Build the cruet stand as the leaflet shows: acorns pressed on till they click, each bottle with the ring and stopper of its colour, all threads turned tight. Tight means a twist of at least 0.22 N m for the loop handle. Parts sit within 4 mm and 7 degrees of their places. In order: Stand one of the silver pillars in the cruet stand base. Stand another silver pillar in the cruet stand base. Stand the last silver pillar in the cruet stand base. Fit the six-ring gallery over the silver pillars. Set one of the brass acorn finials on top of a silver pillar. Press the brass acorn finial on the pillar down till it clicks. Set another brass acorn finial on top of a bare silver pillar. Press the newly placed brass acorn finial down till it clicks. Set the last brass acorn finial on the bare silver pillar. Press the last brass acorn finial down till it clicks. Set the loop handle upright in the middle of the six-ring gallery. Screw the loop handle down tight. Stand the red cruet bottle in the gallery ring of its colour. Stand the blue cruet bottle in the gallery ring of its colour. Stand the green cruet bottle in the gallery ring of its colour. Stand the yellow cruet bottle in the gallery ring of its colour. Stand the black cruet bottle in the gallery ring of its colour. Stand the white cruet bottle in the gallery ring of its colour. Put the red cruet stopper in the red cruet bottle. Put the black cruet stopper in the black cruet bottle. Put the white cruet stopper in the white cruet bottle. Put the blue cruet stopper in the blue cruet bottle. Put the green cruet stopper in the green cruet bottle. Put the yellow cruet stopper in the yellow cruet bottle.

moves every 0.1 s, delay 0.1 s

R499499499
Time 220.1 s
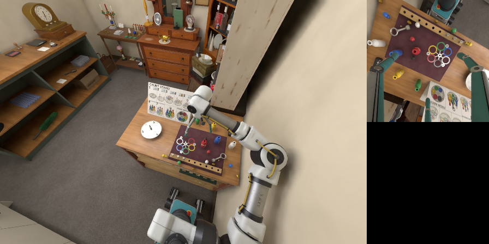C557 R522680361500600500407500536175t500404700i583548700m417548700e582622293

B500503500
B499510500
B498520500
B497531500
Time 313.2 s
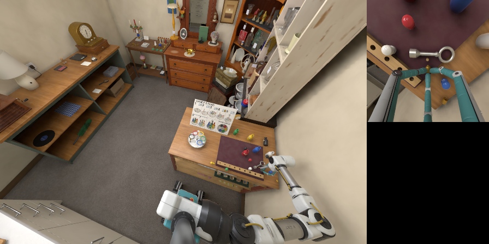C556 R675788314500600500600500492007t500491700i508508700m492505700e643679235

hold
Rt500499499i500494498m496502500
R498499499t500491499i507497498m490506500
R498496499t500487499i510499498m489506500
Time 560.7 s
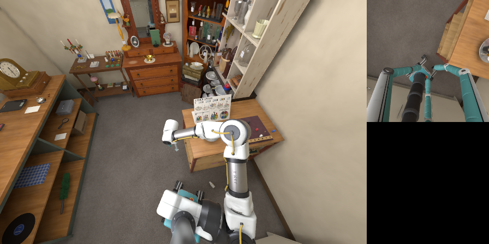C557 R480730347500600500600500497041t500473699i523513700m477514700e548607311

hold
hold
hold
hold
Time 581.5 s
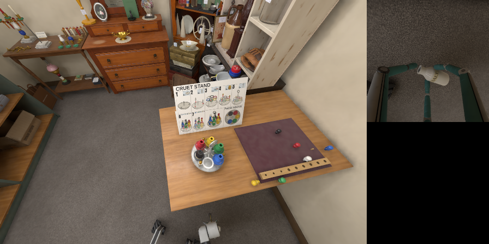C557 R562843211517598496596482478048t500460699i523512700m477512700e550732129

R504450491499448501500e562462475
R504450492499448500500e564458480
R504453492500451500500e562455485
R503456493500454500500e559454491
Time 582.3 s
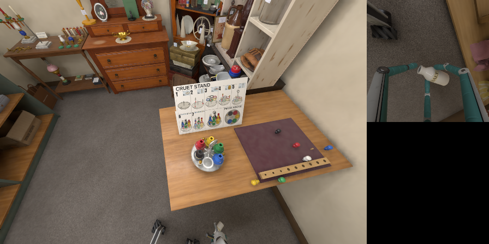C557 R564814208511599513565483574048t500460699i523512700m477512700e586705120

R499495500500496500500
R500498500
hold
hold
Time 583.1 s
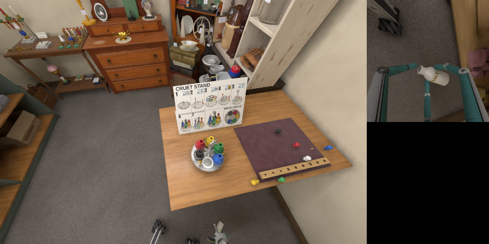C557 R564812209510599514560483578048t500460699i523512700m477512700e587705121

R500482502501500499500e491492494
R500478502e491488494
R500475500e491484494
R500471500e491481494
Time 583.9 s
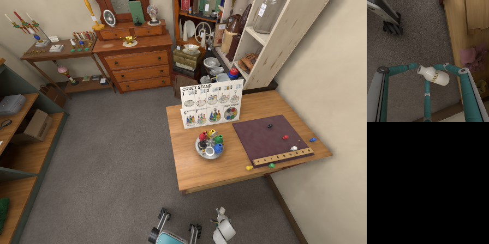C557 R575818235511598515560482578048t500460699i523512700m477512700e591717142

R499467500e493476495
R499469500e493477496
R500470499e494476496
R500470499e494476496
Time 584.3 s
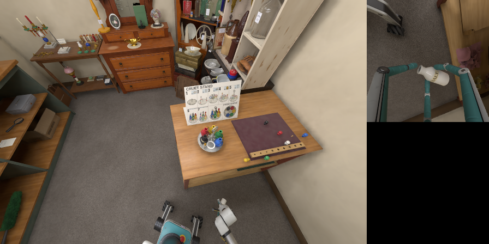C557 R581820252511598515560482578048t500460699i523512700m477512700e595723157

R499470500e494476496
R499470500e494476496
R499471500e494476497
R499470499e495475496
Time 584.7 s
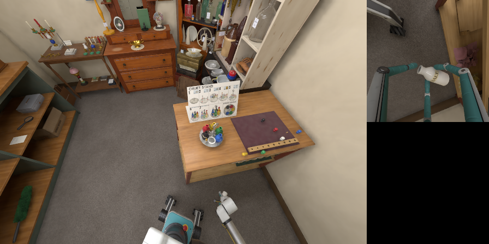C556 R586822264511598515560482578048t500460699i523512700m477512700e597726168

R499469499e495475496
R499470499e495475497
R499470500e495475497
R499472499e495475497
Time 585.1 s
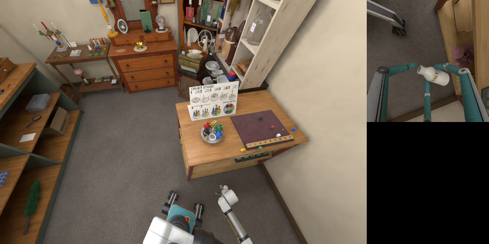C556 R590823276511598514560482578048t500460699i523512700m477512700e600728179

R499470499e496475497
R499471499e496475497
R499471500e496475498
R499472499e496475498
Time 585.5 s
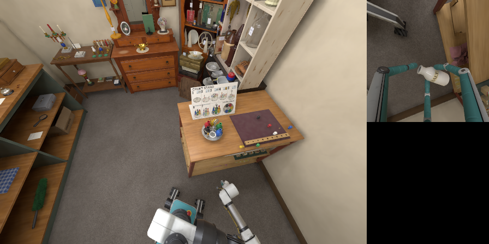C556 R594824287511598514560482578048t500460699i523512700m477512700e602731189

R499472499e496475497
R499473499e496476497
R499474499e496476498
R499473499e496476498
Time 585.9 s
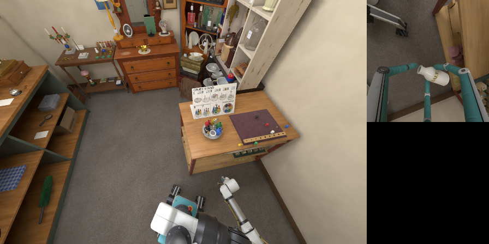C556 R597825294511598514560482578048t500460699i523512700m477512700e604732196

R499473499e496476498
R499473499e496476498
R499473499e496476499
R499473499e497475499
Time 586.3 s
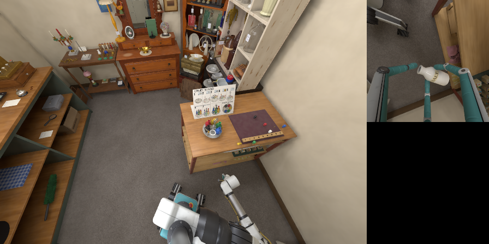C556 R599825299511598514560482578048t500460699i523512700m477512700e604733201

R499473499e497475499
R499473499e497475499
R499472499e496476499
R499472499e496476499
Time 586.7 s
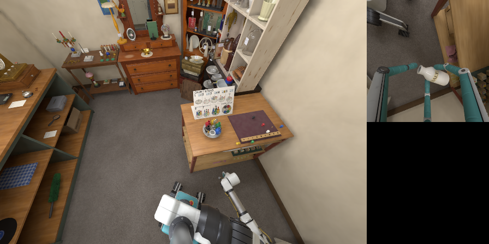C556 R601825303511598514560482578048t500460699i523512700m477512700e604733205

R499473499499500500500e496476499
R499474499e496476499
R499473499e496476499
R498474499e495476498
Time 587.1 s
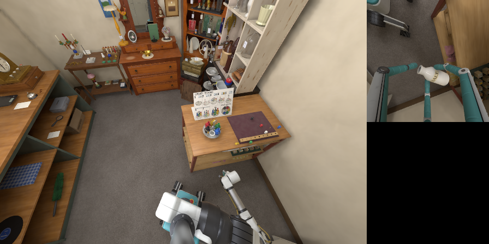C556 R602825306511599513560483578048t500460699i523512700m477512700e604735208

R498476499e494476498
R499479500e494478499
R499483500e494483498
R499488500e495490498
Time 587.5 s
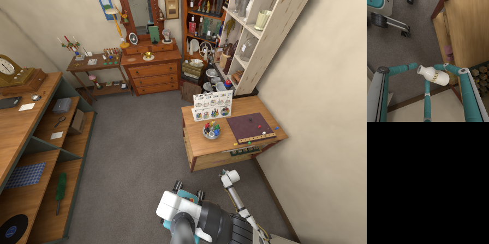C556 R602827307511599513560483578048t500460699i523512700m477512700e602736209

R499492499e496495498
Re498498498
hold
R499498500
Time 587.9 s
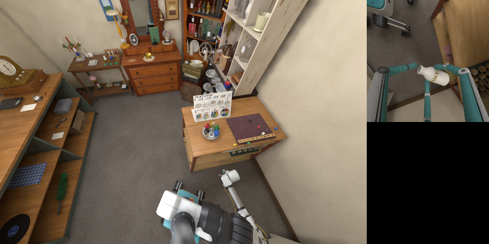C556 R602827307511599513560483578048t500460699i523512700m477512700e601737209

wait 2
R499482500500499500500
R499466500500497500500
R499449501500495500500
R498442502500494500500
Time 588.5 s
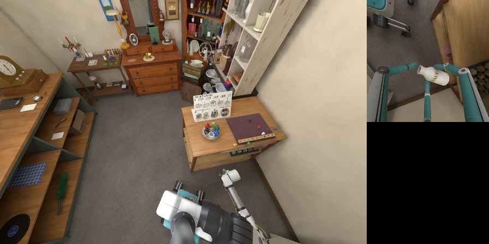C556 R602819307510599514558483580048t500460699i523512700m477512700e604734208

R497436504500493500500
R495432506500493500500
R494429509500493500500
R493428512500493500500
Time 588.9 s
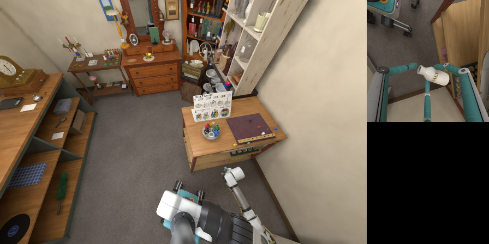C556 R601801309509598515552483584048t500460699i523512700m477512700e610730209

R490429517500492500500
R488431523500492500500
R484435529500492500500e520489547
R482439534499492500500e528478555
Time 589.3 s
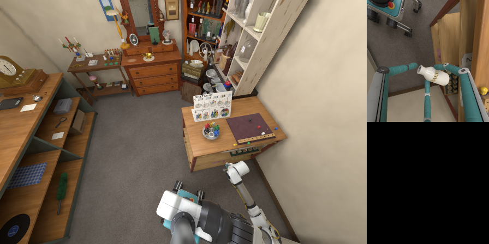C556 R598778315508598516545482588048t500460699i523512700m477512700e615727221

R480443538500492500500e532467560
R479446540500492500500e532460561
R478451541500493500500e527457560
R478455540500494500500e523455557
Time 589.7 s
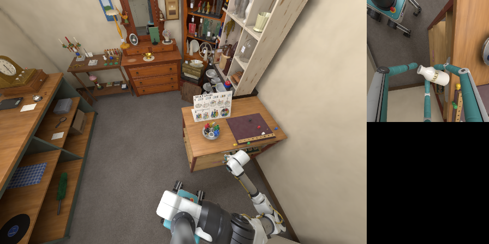C556 R592759328507598516536482592048t500460699i523512700m477512700e625716241

R480460538500494501500e517457551
R482466534500495501500e513461542
R487476523e508473527
Re505484512
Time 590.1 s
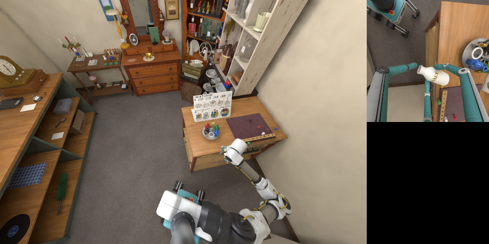C557 R586747340506599516530483594048t500460699i523512700m477512700e629704258

hold
hold
hold
hold
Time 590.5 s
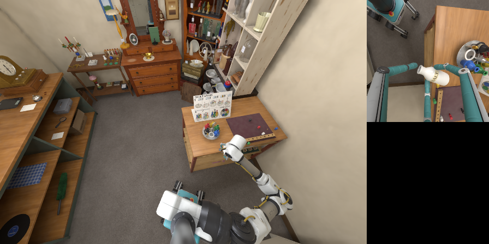C556 R585745342505599516530483594048t500460699i523512700m477512700e630702259

hold
hold
R498498499
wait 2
B501499501
B503493505
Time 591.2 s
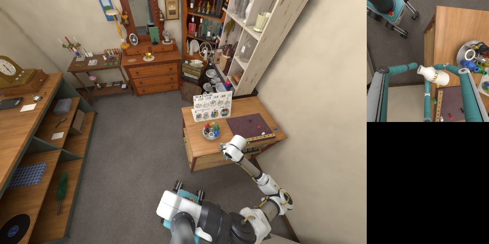C556 R585745342505599516530483594048t500460699i523512700m477512700e630702259

B506485510
B509475516
R503500498 B512466521
B515458527
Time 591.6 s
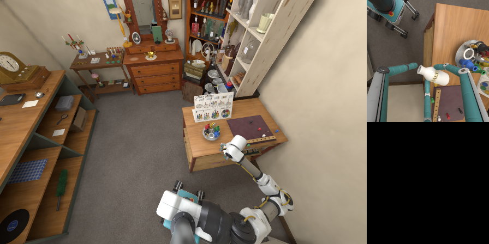C557 R587745341506599516530483594048t500460699i523512700m477512700e631702256

B518451531
B520446535
B522441538
B524438541
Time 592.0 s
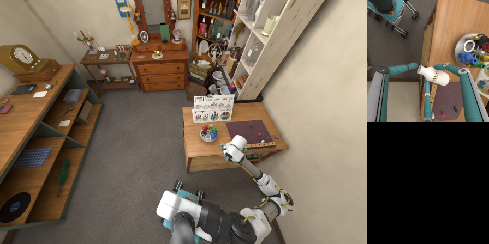C557 R586745341505599516530483594048t500460699i523512700m477512700e628702256

B526435543
B527432545
B527431546
B527431545
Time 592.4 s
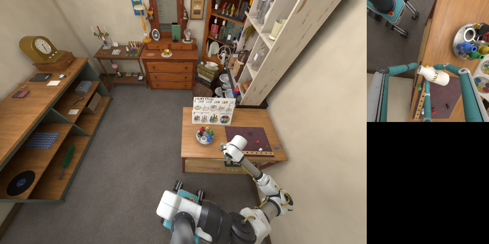C557 R585745341505599516530483594048t500460699i523512700m477512700e631702258

B526432544
B525435542
B524439540
B522443537
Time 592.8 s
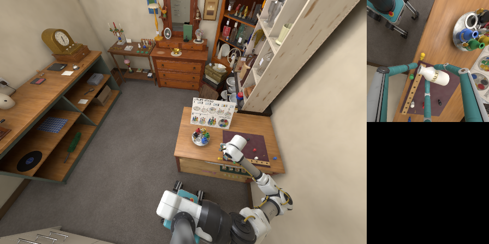C556 R584745342505599516530483594048t500460699i523512700m477512700e628702259

B520448534
B517455530
B514462525
B511470519
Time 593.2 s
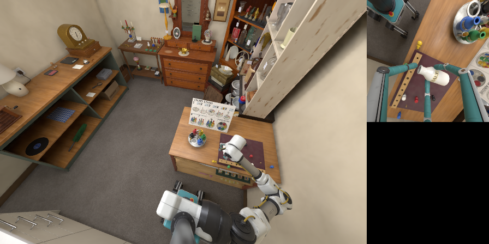C556 R583745342505599516530483594048t500460699i523512700m477512700e627702260

B508478514
B505487509
hold
hold
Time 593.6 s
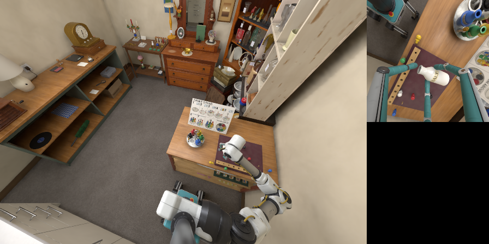C556 R582745342505599516530483594048t500460699i523512700m477512700e626703260

hold
hold
hold
hold
